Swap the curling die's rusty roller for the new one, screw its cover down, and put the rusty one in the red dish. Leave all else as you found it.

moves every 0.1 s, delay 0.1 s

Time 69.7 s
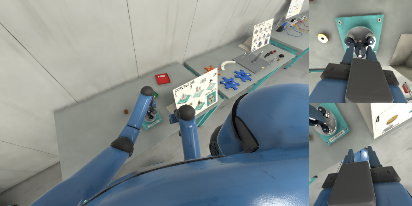C555 R536669329494595529598500520044e552653244 L493687354500600500595500531047e468633278

hold
hold
L500493500
L500482500
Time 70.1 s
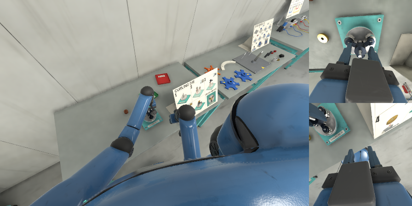C555 R536669329494595529598500520044e552653244 L493687354500600500595500531052e468633278

L498473499500497500500
L495469497499492500500
L488474494499481500500
L478486490500466500500
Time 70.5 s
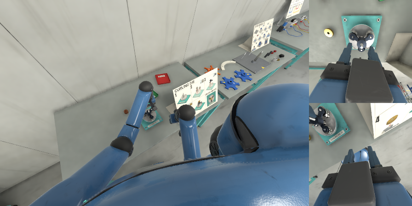C555 R536669329494595529598500520044e552653244 L491675353500600500592500540052e468633278

L472497487501456500500
L470501486502454499500
L471501486503454498500
L472501487503454497500
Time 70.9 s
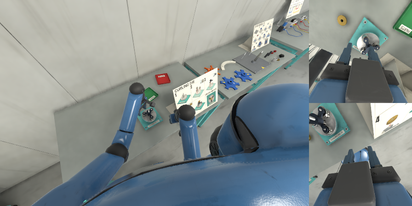C555 R536669329494595529598500520044e553653244 L479673347501600503549497587052e462638273

L471501488504454497500
L471502488503454497500
L473507487500454497503
L476516487496455498500
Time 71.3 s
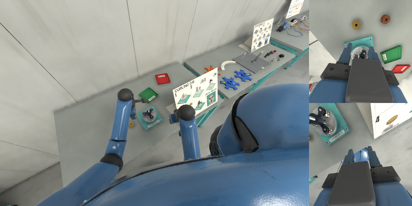C555 R536669329494595529598500520044e552653244 L467674342502600509479492598052e456644264

L481528489494458499500
L488540493494463500500
L494541496495472500500
L498531498498482500500
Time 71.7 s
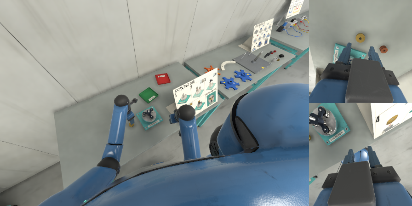C555 R536669329494595529598500520044e553653244 L460688337500600501427500569055e453647260

L500518499500491500500
L500507500500497500500
L500501500
hold
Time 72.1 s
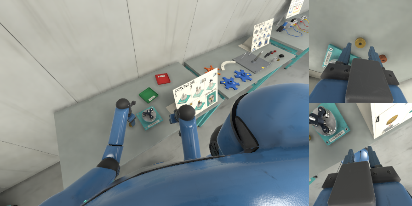C555 R536669329494595529598500520044e552653244 L459695337500600499419501559055e452647259

hold
L500507499501500500497
L500514499
L500517499
L500518499
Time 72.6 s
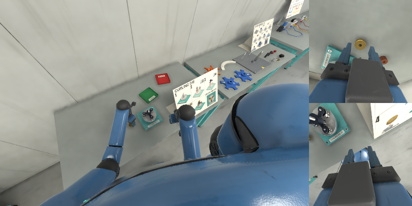C555 R536669329494595529598500520044e552653244 L459698337500600500419500559055e452647258

L500517499
L500513500
L501507500
hold
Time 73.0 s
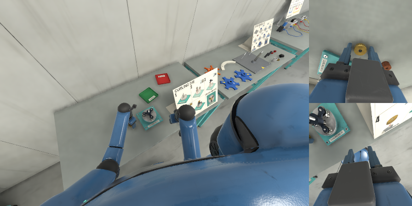C555 R536669329494595529598500520044e552653244 L459705337500600500419500559052e452648257

L500499500
L500499500500500501460
L500500501500500501460
L500500501500500500460
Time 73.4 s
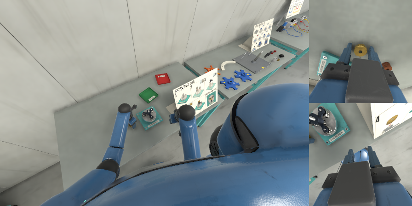C555 R536669329494595529598500520044e552653244 L459706337500600500419500559052e453648257

L500500500
L500500499500500500460
L500500499500500500490
L500500500500500500490
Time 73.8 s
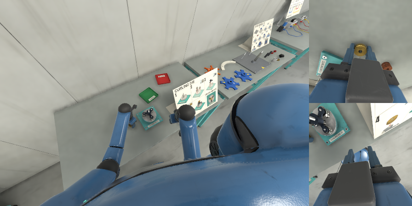C555 R536669329494595529598500520044e552653244 L459706337500600500419500559037e453648257

L500500500500500500490
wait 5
L500489500
L500477500
L500464500
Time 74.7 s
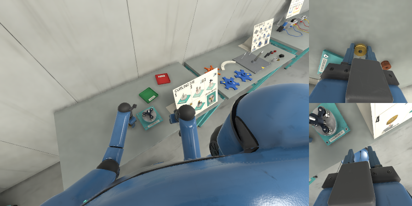C555 R536669329494595529598500520044e553653244 L459703337500600500419500559037e453648257

L501454500500500500500
L506451503502500500500
L513454507503500499500
L524461513504499499500
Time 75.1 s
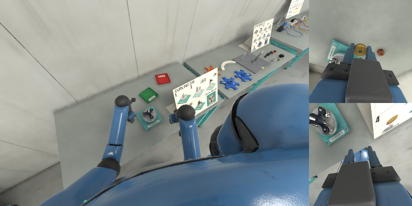C555 R536669329494595529598500520044e553653244 L460686337500600502419499559037e453647259

L535471518504498499500
L542484520500499500500
L544493520495499500500
L544497520495498500500
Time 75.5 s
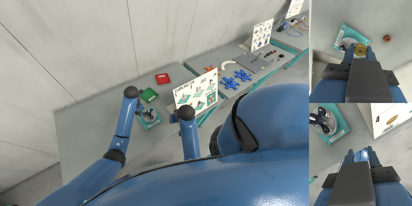C555 R536669329494595529598500520044e553653244 L477673346500600504418498558037e459642268

L541500519497498500500
L530505513
L517509507
L506507503
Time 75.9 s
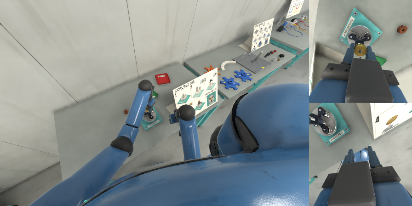C555 R535669329494595529598500520044e552653244 L491674352500600499417500556037e468633278

L501502501501500500500
hold
hold
L500501500499500500500
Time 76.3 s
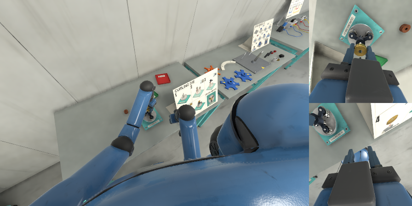C555 R536669329494595529598500520044e553653244 L493676353500600501417500556037e469632279

L500503500
L499505500
L499507500
L500509500
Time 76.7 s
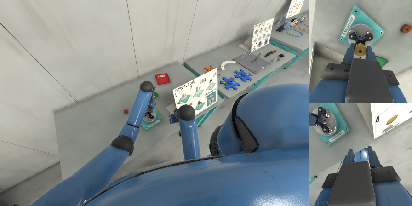C555 R536669329494595529598500520044e552653244 L493678353500600500417500556037e468632279

L500509499
L500507500
L500504500
hold
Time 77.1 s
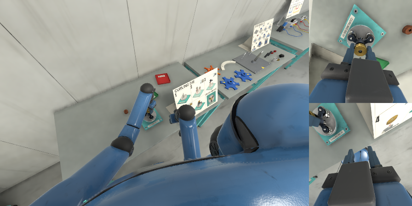C555 R536669329494595529598500520044e552653244 L493681353500600500417500556037e468632278

hold
L500502500500524500500
L500502500500549500500
L500502500500557500500
